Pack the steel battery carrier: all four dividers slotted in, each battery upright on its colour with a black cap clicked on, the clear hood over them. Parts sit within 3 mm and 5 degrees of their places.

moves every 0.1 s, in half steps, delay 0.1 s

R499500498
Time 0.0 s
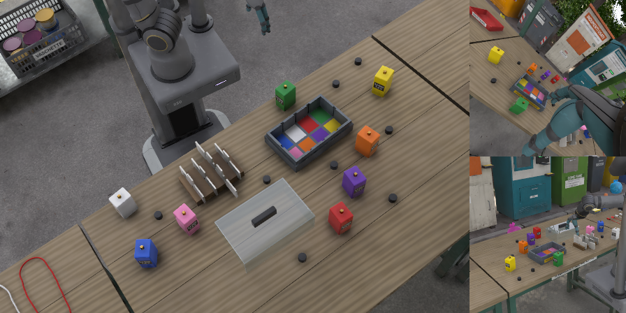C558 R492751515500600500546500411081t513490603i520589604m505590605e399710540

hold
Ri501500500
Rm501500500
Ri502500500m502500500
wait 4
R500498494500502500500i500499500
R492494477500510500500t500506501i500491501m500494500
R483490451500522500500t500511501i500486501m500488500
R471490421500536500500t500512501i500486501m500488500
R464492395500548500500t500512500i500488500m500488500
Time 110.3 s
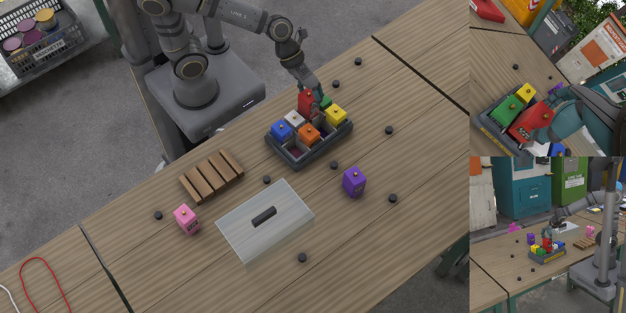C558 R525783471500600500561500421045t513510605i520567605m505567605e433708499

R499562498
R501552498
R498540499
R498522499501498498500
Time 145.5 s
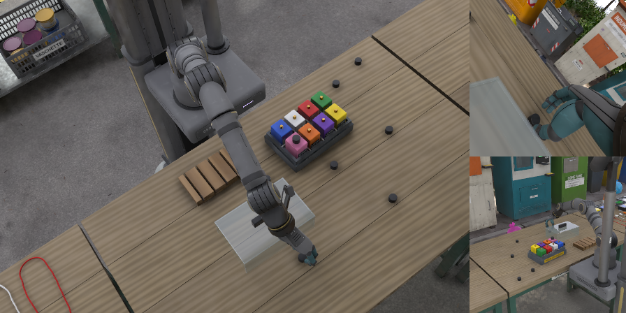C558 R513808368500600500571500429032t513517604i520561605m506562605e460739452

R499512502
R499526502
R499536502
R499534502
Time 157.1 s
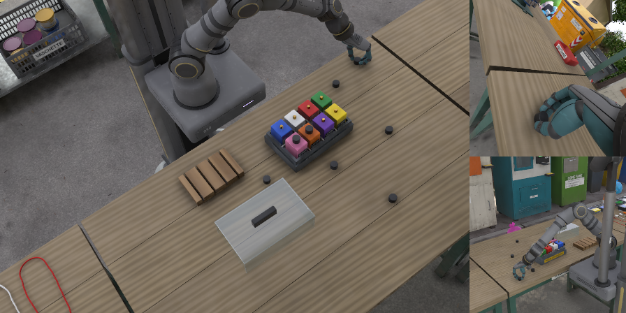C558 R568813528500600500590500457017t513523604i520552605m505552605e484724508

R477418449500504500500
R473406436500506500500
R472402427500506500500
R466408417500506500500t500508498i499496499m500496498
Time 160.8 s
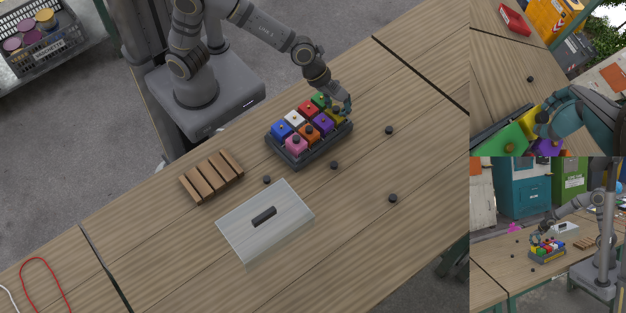C558 R543793467500600499582500443027t513518604i520557605m505558605e454709498

R499494498m500501500
R499470498
R502446492
R521444458499500498500
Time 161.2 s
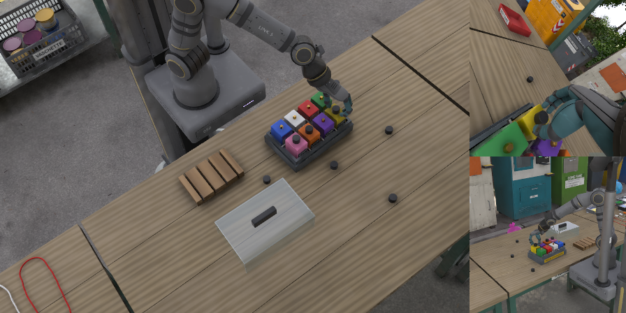C558 R543793467500600499582500443032t512517604i520561605m505561605e454709499

R543460417497500495500
R563482381496500493500
R570492369496500493500
R571498367496500493500
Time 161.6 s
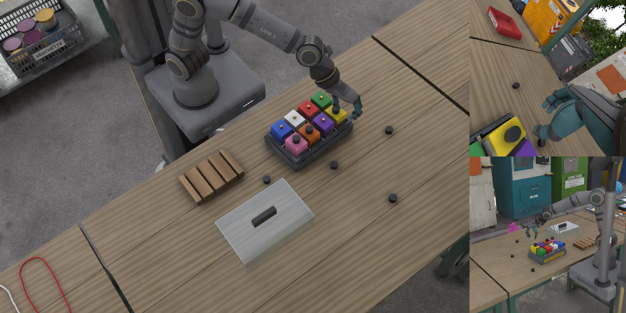C558 R550784455502600498582497443032t512517604i520562605m505561605e457710494

R571502367496500493500
R567516372496500493500
R563532381496500493500
R554554395
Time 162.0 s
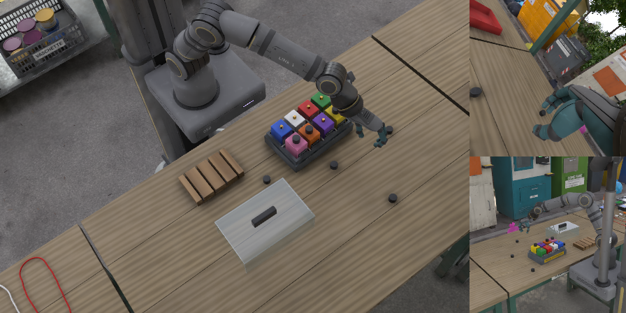C558 R561784435505600496582494443032t512517604i520562605m505561605e469719480

R548572410495500494500
R540584422495500494500
R538586430
R529576444497500495500
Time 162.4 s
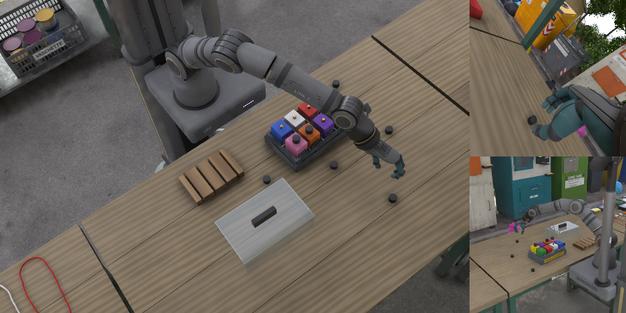C558 R571796415508600494582490443032t512517604i520562605m505561605e478734469

R522564461
R510540480
hold
R501502498
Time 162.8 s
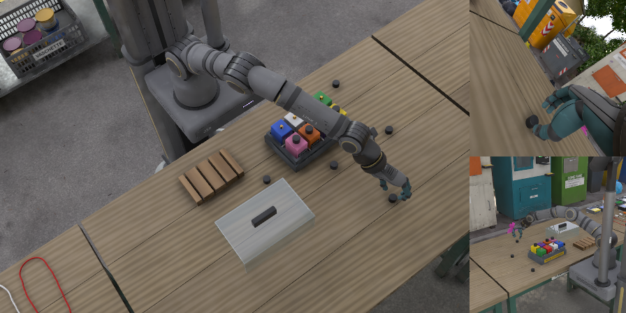C558 R576808407509599493581489443032t512517604i520562605m505561605e483746464

hold
hold
R499512502
R499526502
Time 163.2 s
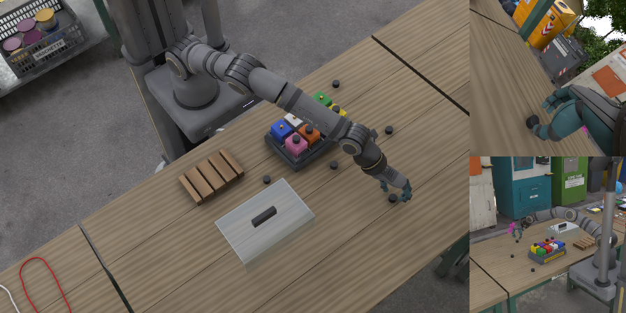C558 R576808407510599493581488443032t512517604i520562605m505561605e484747464

R499536502
R500532500
R500520500
hold
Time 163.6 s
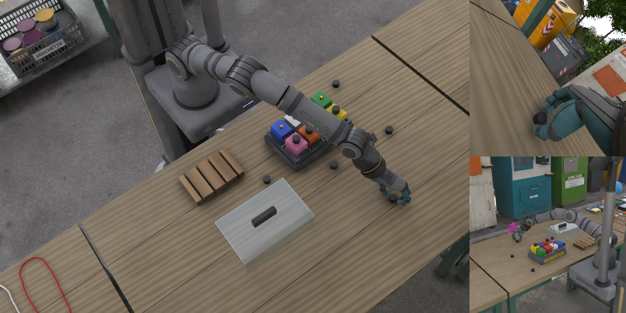C558 R576814407510599493581488443032t512517604i520562605m505561605e484749463

R498502499
hold
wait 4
R498498501
hold
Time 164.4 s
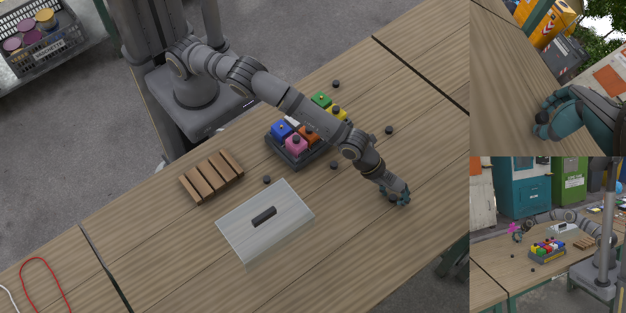C558 R576815407510599493581488443032t512517604i520562605m505561605e485749463

hold
hold
Rt500503500i500498500m500497500
Rt500505500i500496500m500495500
Ri500496500
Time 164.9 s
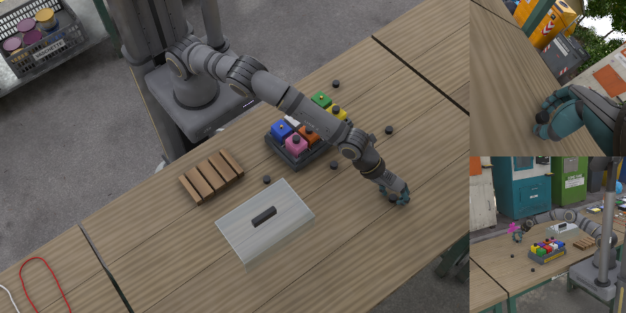C558 R576815408510599493581488443030t513518604i520561605m505560605e485749463

Rt500504500i500496500m500495500
Rt500503500i500496500m500495500
Rt500503500i500496500m500495500
Rt500503500i500496500m500495500
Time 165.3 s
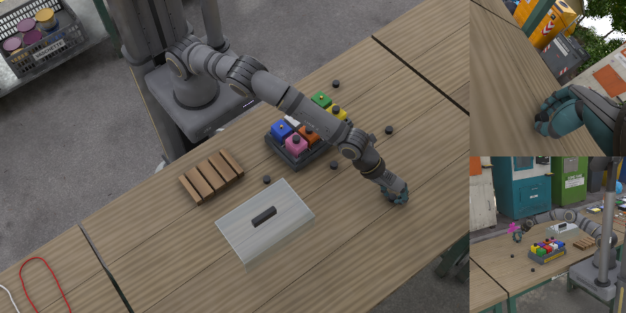C558 R576815408510599493581488443020t513523604i520556605m505554605e485749463

Rt500499500i500495500m500500499
Ri500495500m500501499
Rt500499500i500495500
Rt500505499i499500499m500497499
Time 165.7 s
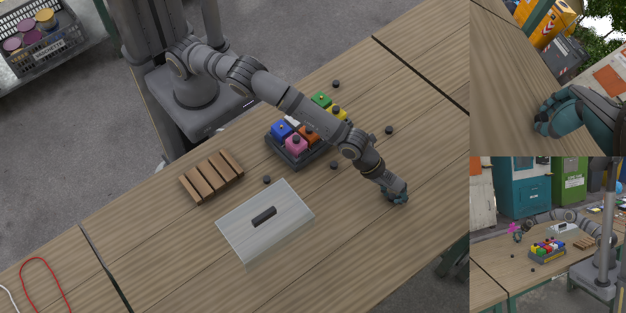C558 R576815408510599493581488443019t513522605i520552605m505554605e485749463

Rt501511498i499499499m500495499
R498496499t501508499i499500500m500496500
R491474508500502500500i500498500
R484450518500504500500t500506499i499496499m500496499
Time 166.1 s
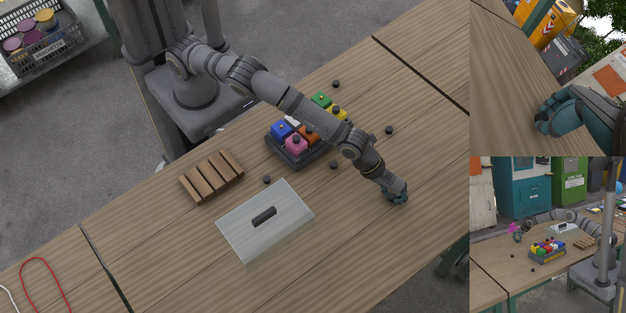C558 R576814408510599493581488443017t513524604i520553606m505553606e485749463

R471422535501508498500t500507498m500495498e469418528
R460410549500510500500t500509498i499495499m500494498
R449402558500512500500
R445402565500512500500t500511497i500495498
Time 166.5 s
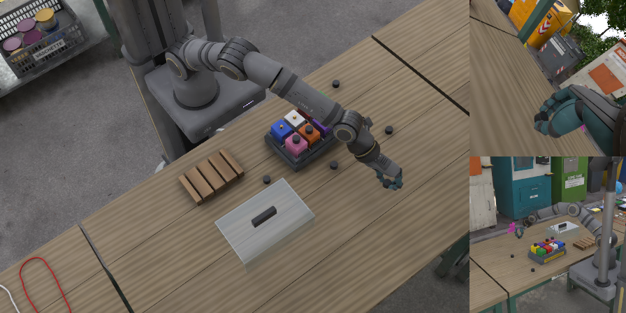C558 R572804413510599493579487440016t513523605i520552606m505552606e480737468

R438414575502514501500t501512497i499494498m500493497
R428432587501516502500
R418460599501518502500
R411482609499520502500
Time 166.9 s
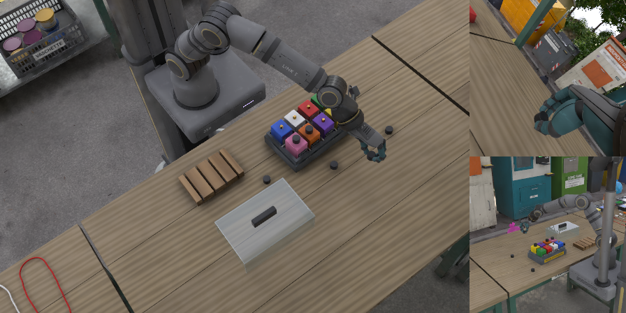C558 R562788425510599492574487434016t513523605i520551605m506552605e471720481

R408496612500522500500
R408500614502522501500
R409500609502522501500
R416504600501520502500
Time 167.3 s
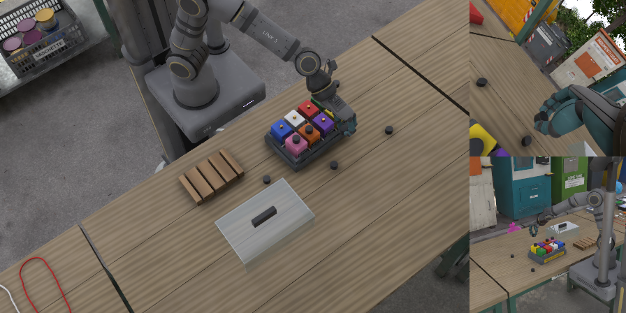C558 R546786445509599490565487425016t513523605i520551605m506552605e458710497

R438516574499516502500
R464528544
R487526517
hold
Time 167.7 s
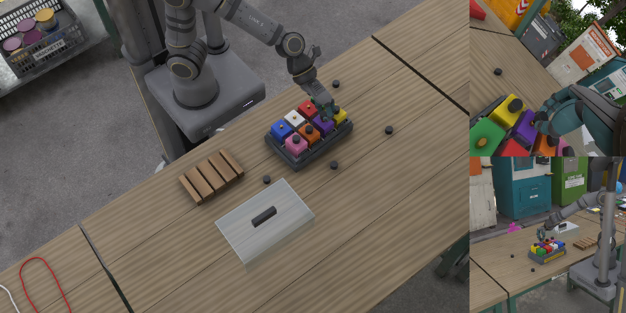C558 R534789459508599489557487419016t513523605i520551605m506552605e447707503

hold
R498500499
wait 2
R502506494
R504512493
